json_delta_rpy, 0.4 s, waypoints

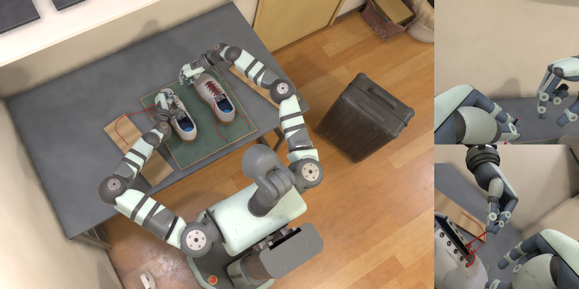R 642 -70 927, 4 31 -95, 24 92 31, 9, tips 13 24 105, 13 54 105, 5 37 63, -8 34 56. L 614 0 933, 28 -78 -56, -96 -21 -18, 0, tips 11 -37 105, 14 -44 106, 5 -37 57, -9 -35 51. Base. Camera -30 280 2260, 27 -23 -94, -51 -86 6

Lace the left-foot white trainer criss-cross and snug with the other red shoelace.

{"right": {"position": {"x": 0.4, "y": -0.4, "z": -0.3}, "grip": 0.12, "thumb": {"thumb_x": 0.0, "thumb_y": 0.1, "thumb_z": 0.0}, "index": {"index_x": -0.5, "index_y": 1.1, "index_z": 0.2}, "middle": {"middle_x": 0.0, "middle_y": -0.1, "middle_z": 0.0}, "ring": {"ring_x": 0.0, "ring_y": 0.0, "ring_z": 0.1}}, "left": {"position": {"x": 5.1, "y": 8.6, "z": 90.0}, "rotation": {"roll": -9.7, "pitch": 1.8, "yaw": 5.6}, "thumb": {"thumb_x": 1.5, "thumb_y": -7.4, "thumb_z": -2.1}, "index": {"index_x": 1.0, "index_y": 8.1, "index_z": -2.9}, "middle": {"middle_x": 0.0, "middle_y": 0.1, "middle_z": 0.3}, "ring": {"ring_x": 0.0, "ring_y": -0.1, "ring_z": -0.9}}, "base": {"forward": 0.4, "left": -0.6, "turn_left": 0.0}}
